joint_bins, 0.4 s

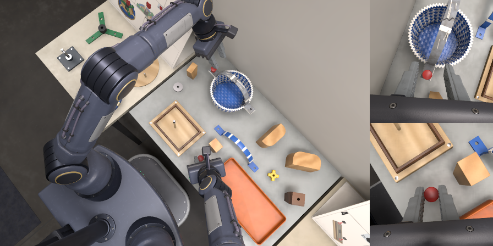R joints -14 27 1 132 8 8 123, 368 -46 884, 22 41 -88, 89 -46 0, 20. L joints -19 49 -38 63 36 73 87, 621 157 993, 11 -44 -89, -96 -27 1, 36. Torso joints 498. Base. Camera 280 -59 1805, 14 15 -98, 75 -66 0

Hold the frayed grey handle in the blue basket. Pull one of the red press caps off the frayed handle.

151 164 140 129 125 91 115 1 116 129 113 151 134 98 149 85 128 128 128 128
